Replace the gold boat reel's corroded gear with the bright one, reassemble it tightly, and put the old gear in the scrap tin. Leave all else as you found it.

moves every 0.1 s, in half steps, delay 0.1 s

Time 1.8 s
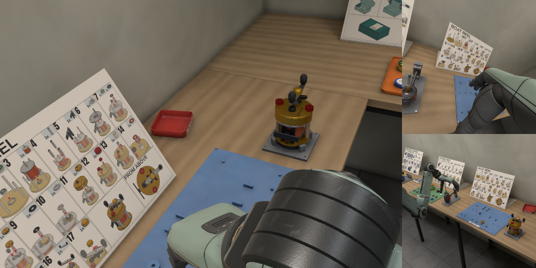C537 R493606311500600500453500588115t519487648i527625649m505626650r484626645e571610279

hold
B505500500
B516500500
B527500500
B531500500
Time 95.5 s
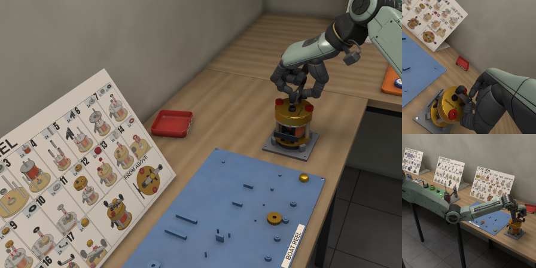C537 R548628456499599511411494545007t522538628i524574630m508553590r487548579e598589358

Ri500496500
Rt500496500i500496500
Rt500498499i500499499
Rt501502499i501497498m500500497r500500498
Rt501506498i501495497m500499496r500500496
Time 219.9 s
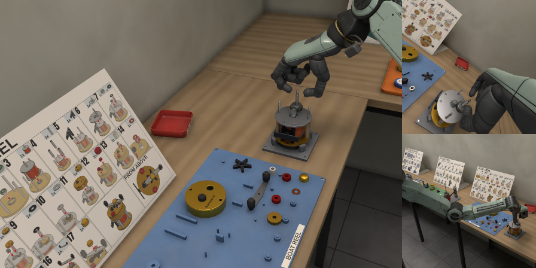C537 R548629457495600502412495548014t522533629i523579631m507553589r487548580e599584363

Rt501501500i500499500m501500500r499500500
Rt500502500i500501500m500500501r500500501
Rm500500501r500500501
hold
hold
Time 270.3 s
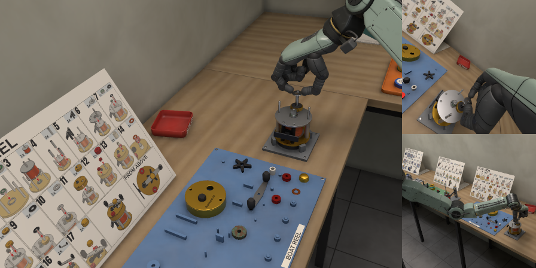C537 R548628457500600500412500547008t522536629i524573631m508553581r487550573e597581364

R500504500
hold
hold
R500516500
R500530500
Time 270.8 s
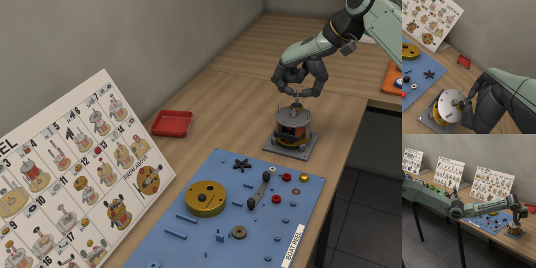C537 R548629457500600500412500547008t522536629i524573631m508553581r487550573e597581364

R500532500
R500526500
R500516498
hold
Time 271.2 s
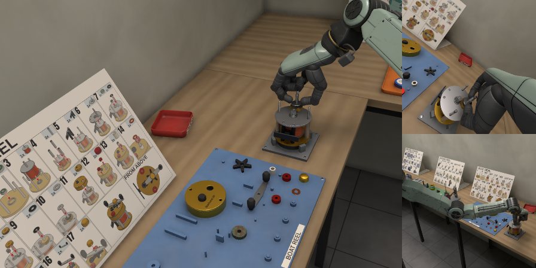C537 R548636457500600500412500547008t522536629i524573631m508553581r487550573e597582364

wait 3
R500502500
hold
hold
Rt500501500i500498499
Rt500500501i500499500
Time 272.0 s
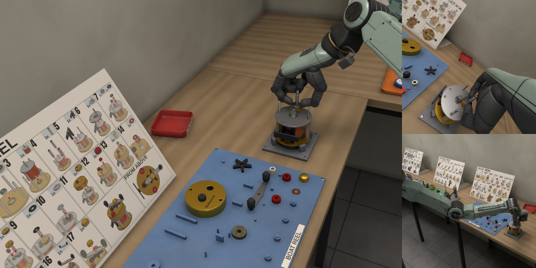C537 R548636457500600500412500547008t522536629i524573631m508553581r487550573e597582364

Rt500499500i500501500
hold
Rt500498500i500502500
Rt500497500i500502500
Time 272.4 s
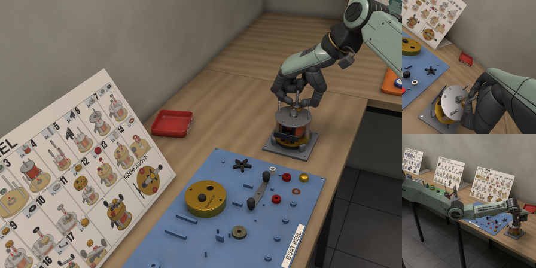C537 R548636457500600500412500547008t522536629i524574631m508553581r487550573e597582364

Rt500494501i499504500
Rt500496500i499505500m500500502r500499502
Rt500499500m500499505r500499504
Rt500502500m500499506r500499505
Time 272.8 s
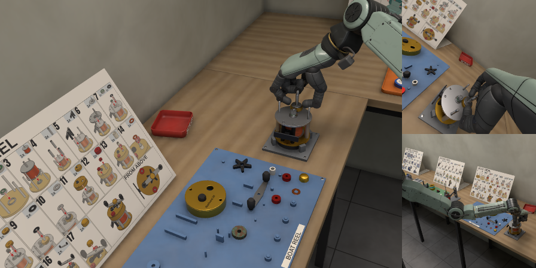C537 R548637457500600500412500547015t522531629i523578631m508553582r487550573e597582364

R500484500m500500505r500500504
R500458500m500500503r500500503
R496438496
R489428489m500500501
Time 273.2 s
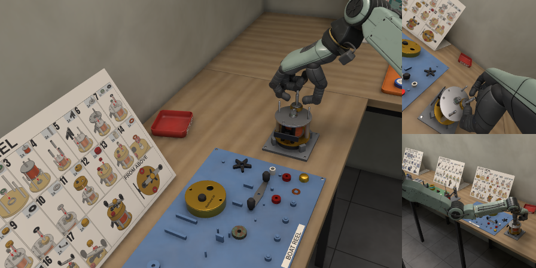C537 R548632457500600500412500547014t522533629i523580631m508552588r487549579e597582364

R482438484
R478460480
R482480484
hold
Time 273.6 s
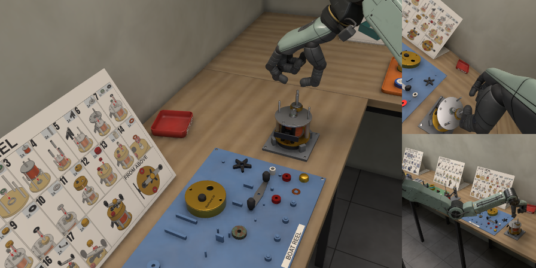C537 R545619453500600500412500547014t522533629i523580631m508552589r487549579e595583363

hold
R500500500
hold
hold
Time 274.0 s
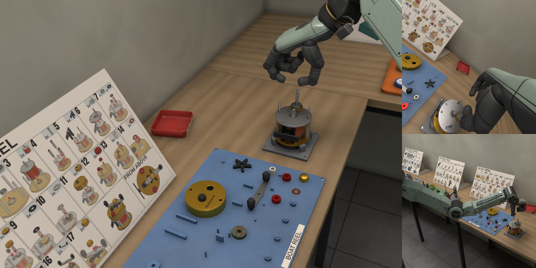C537 R544618453500600500412500547014t522533629i523580631m508552589r487549579e595583363

hold
Rt501497504i500504506m500500505
Rt501485515i501518516m499506526
Rt499468519i503534518m498533551
Rt501461513i507534511m497563551
Rt499471504i507524502m499559532
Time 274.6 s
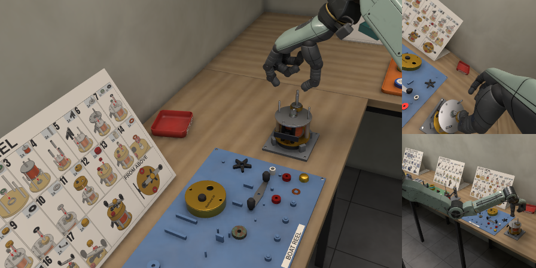C537 R544618453500600500412500547044t523517644i523601648m506559619r487549579e595583363

Rt498486499i505510498m503538507
Rt497495499m503518500
hold
hold
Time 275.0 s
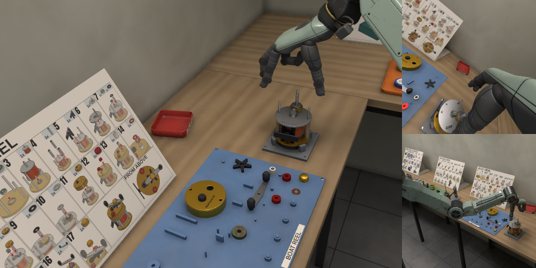C537 R544618453500600500412500547114t521488648i530621651m507621650r487549579e595583363

hold
R482500482t500501500i500502499m500498500
R462500464t500504501i500499499m500495500
R443500448t500506501i500499499
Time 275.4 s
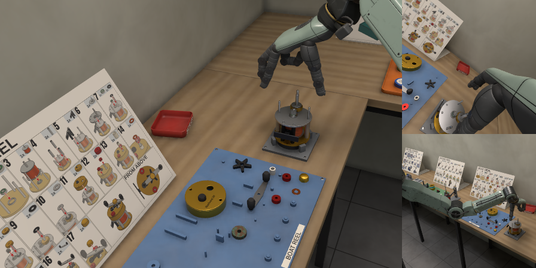C537 R542618451500600500412500547115t520488648i530619651m508625650r487549579e594584362

R433500434t500506501i501502498m500495500
R429500430i501504498m500496500
R427500432500502500500i501505498
R427502434i500509498m500499500
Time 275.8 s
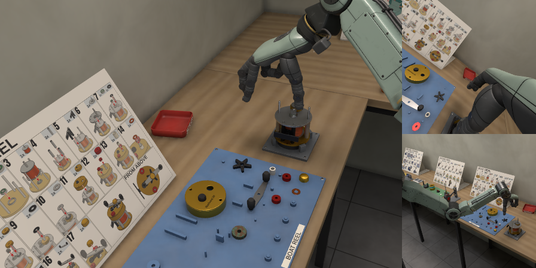C537 R528618438500600500412500547103t520495649i530614652m508619650r487549579e588591353

R429508432t500505501i500507498m500498500r500500498
R429516432t499500500m500499500r500500501
R431526434i500501499r500500501
R434538439i501502498
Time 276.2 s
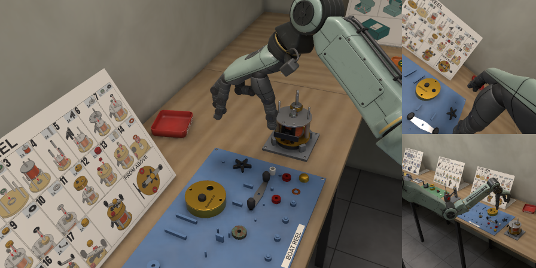C537 R512620422500600500412500548101t520497649i530617652m508617650r487549578e581596344

R438548441i501503498
R441558446i501504498
R447566450500502500500i500504498
R456566457t500501500i500508498m500499500
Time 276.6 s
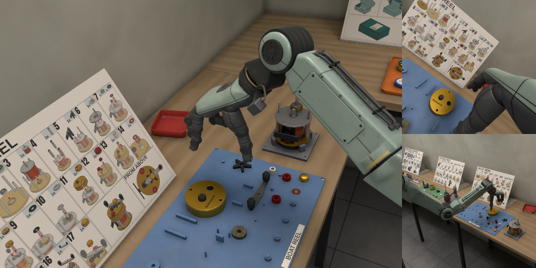C537 R498631409500600500412500548101t519495649i531614652m508617650r487549580e576601335

R463560466t500506501i500507498m500497500r500500497
R478548480i500505499r500500496
R493536491t500498500i500503499m500501500r500500501
R498518498t500496499i500499499
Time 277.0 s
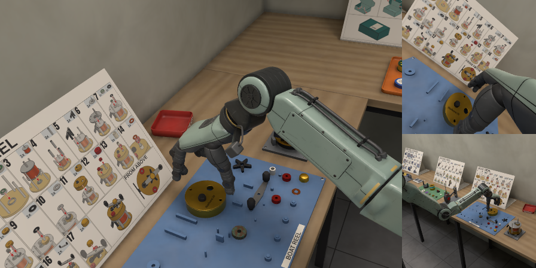C537 R490644402501600500413501549099t519499650i531620651m508615650r487549577e575604329

Rt500496499i500498499
Ri500497499
R502500500t500503500i500501500m500499500r500500499
Rt500499500i500499500m500501500r500499500
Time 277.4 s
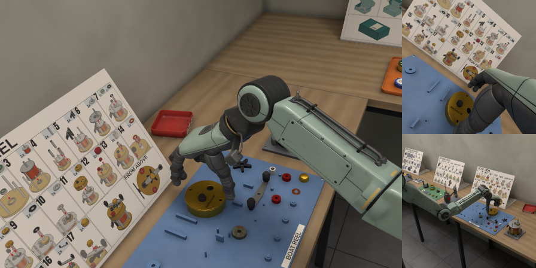C537 R489646401500600500413500549102t519495649i530618650m508617650r487549580e575604328

Rt500499500
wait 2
R500516500500498500500r500501500
R500532500
R502536500
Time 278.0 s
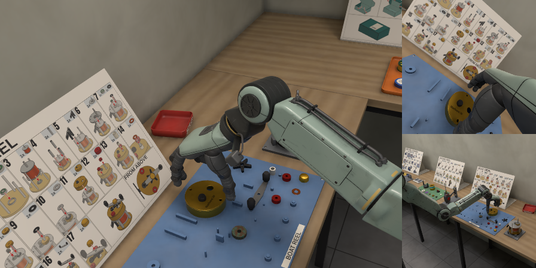C537 R489648401500600500412500548103t519495649i530617650m508617650r487548580e575604328

R500526500
R500514498
R500504498
hold
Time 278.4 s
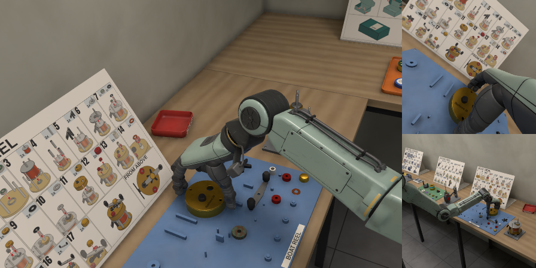C537 R490654401500600500412500548103t519495649i530617650m508617650r487549580e576605328

hold
Rt500503500i500496500m500497500
Rt500506500i500493500m500493500
Rt500509500i500490500m500490500
Rt500510500i500490500m500489500
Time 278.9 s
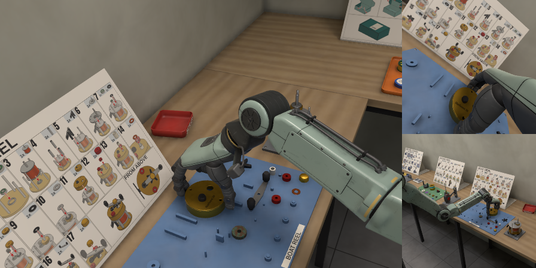C537 R490654401500600500412500548093t519500649i530611650m508613650r487549580e576605328

Rt500510500i500489500m500489500
Rt500499500i500499500m501500500
Rt501506501i500498501m500499500r500500498
Rt501514501i500496501m500497500r500500496
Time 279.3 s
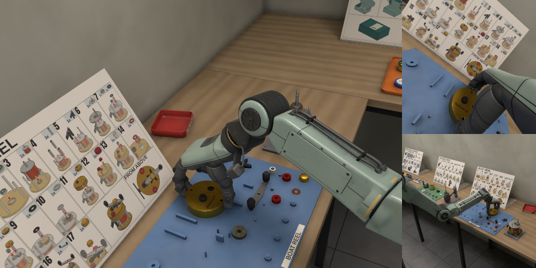C537 R490654401500600500412500548085t519502649i531606650m508606650r487549580e576605328

Rt501518500i500493500m500494499
Rt500515500i499492500r500500496
Rm500493499r500500497
Ri499491500r500500497
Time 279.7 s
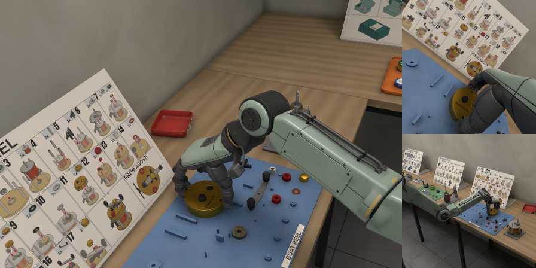C537 R490654401500600500412500548083t520505649i531607650m508607650r487549575e576605327

Rr500500497
Rt501514500r500501497
hold
Ri499492500r500501497
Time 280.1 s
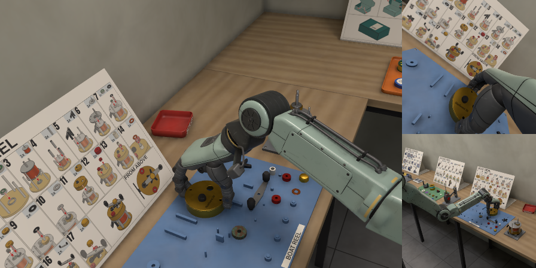C537 R490654401500600500412500548083t519505649i531606650m508607650r487550571e576605327

hold
R500498500
Rr500501498
hold
R500498500
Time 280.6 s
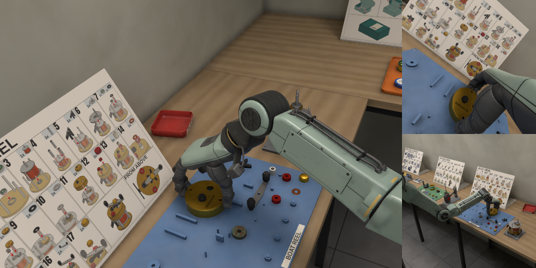C537 R490654401500600500412500548083t520505649i531607650m508607650r487551568e576605328

hold
R502494500
R504474502
R507450507
R520428518
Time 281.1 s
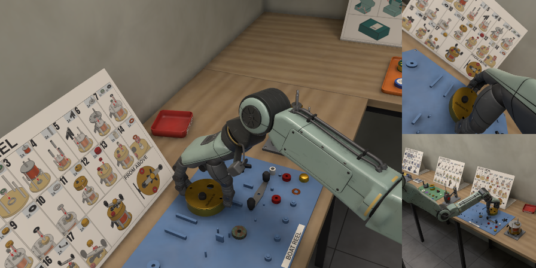C537 R490651401500600500412500548083t520505649i531607650m508607650r487551567e576605328

R533416528
R539410534
R540410538
R548416543
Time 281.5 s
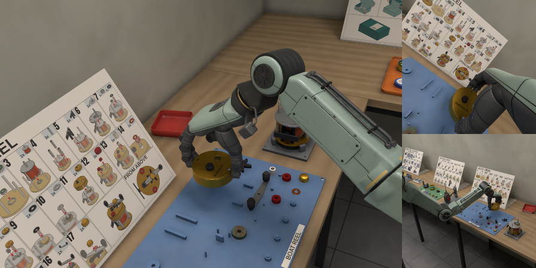C537 R496634407499600501412499548083t520505649i531607650m508607650r487551567e577602332

R553422548
R561436553
R568448560
R571464566
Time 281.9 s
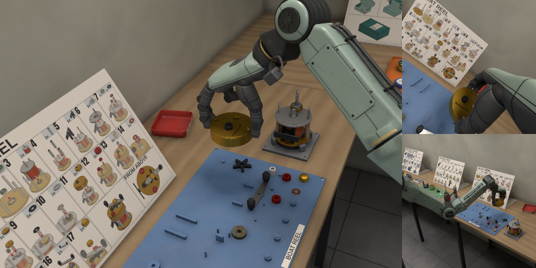C537 R508617417500600500412500548083t520505649i531607650m508607650r487551567e579597342

R575480568
R577490569
R577496567500498500500
R579498569
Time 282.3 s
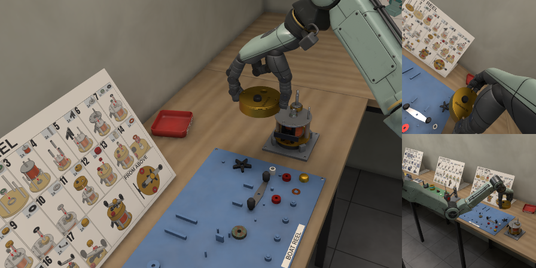C537 R524612432500600500412500548083t520505649i531607650m508607650r487551567e585591351

R577500569
R570504562
R559512551
R533522528
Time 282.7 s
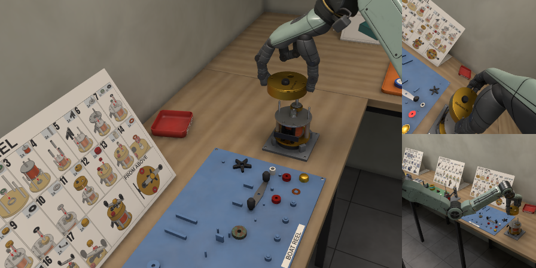C537 R541612447500600499412500547083t520505649i531607650m508607650r487551567e593585360

R511528509
R498518500
hold
hold
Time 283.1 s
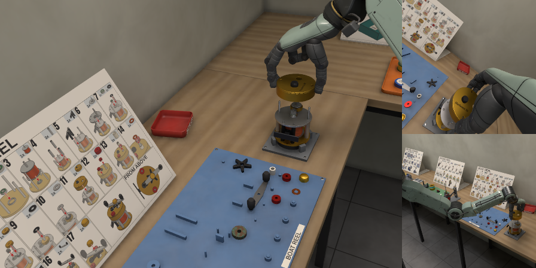C537 R546617451500600500412500547083t520505649i531607650m508607650r487551567e596584362

hold
R502518500
R500538500
R500548498
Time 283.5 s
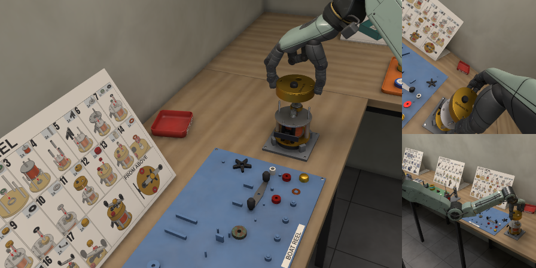C537 R546619451500600500412500547083t520505649i531607650m508607650r487551567e596585361

R500546498
R502536498
R502526500
R500518500
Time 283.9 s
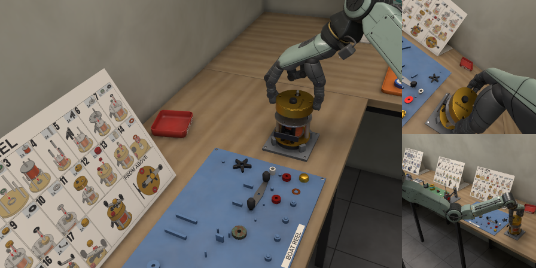C537 R546629451500600500412500547083t520505649i531607650m508607650r487551567e596587359

R500512500
hold
hold
hold
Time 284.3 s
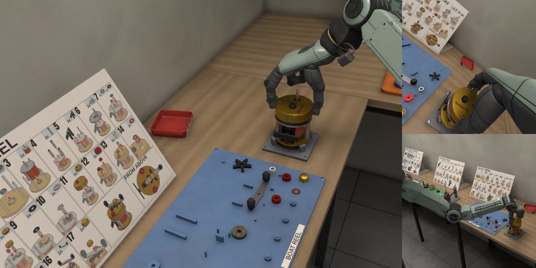C537 R546632451500600500412500547083t520505649i531607650m508607650r487551567e596588359

R500506498
R500514498
hold
R500502500
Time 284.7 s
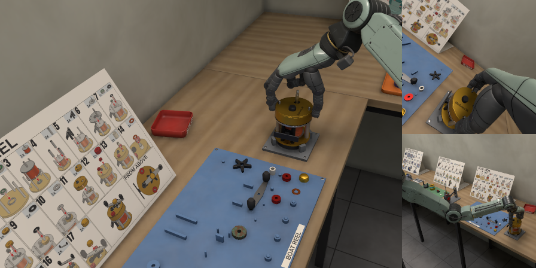C537 R546634451500600500412500547083t520505649i531607650m508607650r487551567e597588359

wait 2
Rt500507500i500496500m500496500
Rt500499500i500499500m500499500
Ri500501500m500501500
hold
Rt500500501i500501500m500501500
Rt500499500i500501500m500501500
Rt500496500i500504500m500504500
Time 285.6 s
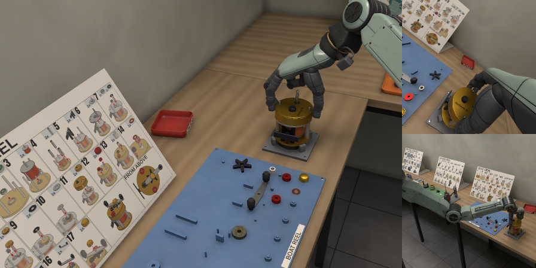C537 R546634451500600500412500547087t519502649i531609650m508609650r487551567e597588359

Rt500497500
Rt500498500i500503500m500503500r500499503
Rr500499506
R500488500r500499506
R500464500r500499507
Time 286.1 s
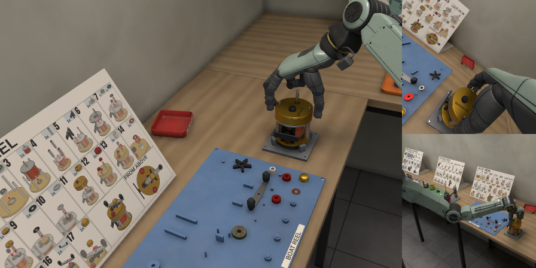C537 R546634451500600500412500547094t519499649i531613650m508612650r487550570e597588359

R499446494r500499506
R496438481r500499505
R493448473
R493466473
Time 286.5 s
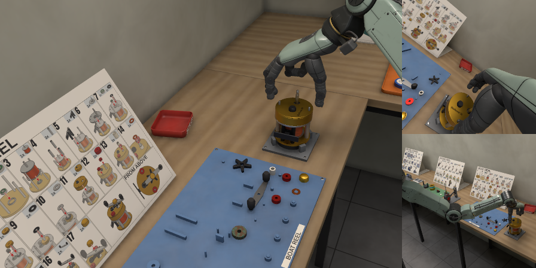C537 R545623449500600501412499547094t519500649i531613650m508613650r487549578e596588359

R494484479
hold
hold
hold
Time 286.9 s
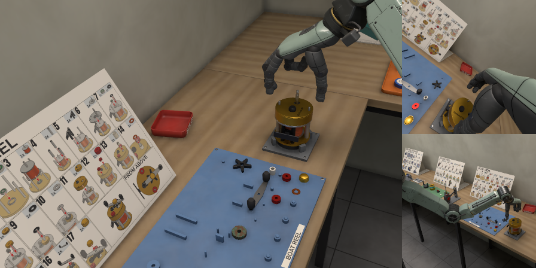C537 R544618445500600501412500547094t519500649i531613650m508613650r487549579e595590357

hold
Ri499501500m500499500
Rt500497500i497504501m499486499
Rt500492500i493508500m498454478
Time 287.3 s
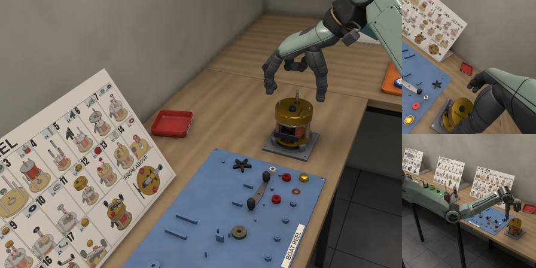C537 R544618445500600500412500547094t519500649i530614650m508612650r487549579e595590357

Rt500489499i492510499m499446456
Rt500491498i492507498m501463449
Rm502485467
Rm501496487
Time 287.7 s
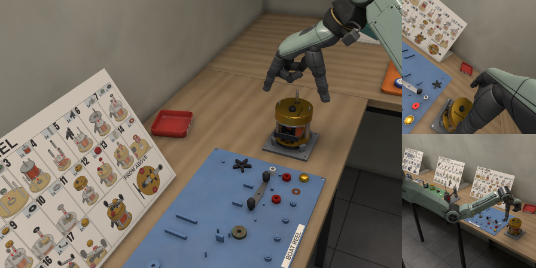C537 R544618445500600500412500547083t519488648i521625649m507555601r487549579e595589357

Rm500498493
hold
R500488500t500508501i500497501
R500468498500502500500t500512502i500494502
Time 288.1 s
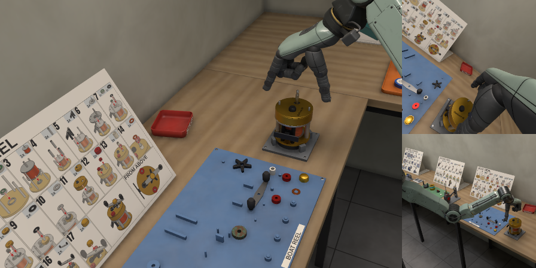C537 R544618445500600500412500547082t519487647i520625648m507552590r487549579e595589357

R499464492500510500500t500514501i500491501
R494478479500522500500t500512500i500489500
R493492471500530500500t500510500i500490500
R491498469500534500500t500509499i500491500
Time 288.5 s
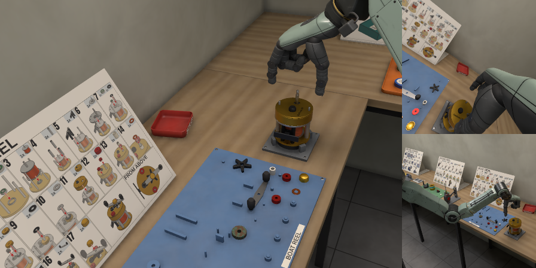C537 R544612442500600500418499558059t519504649i520612650m507552590r487549579e595591355

R491500469500534500500t500509494i500490499
R493502469498534498500t501511487i500489493
R493502469498534498500t502510483i501489488
R491500469500536500500i502491484
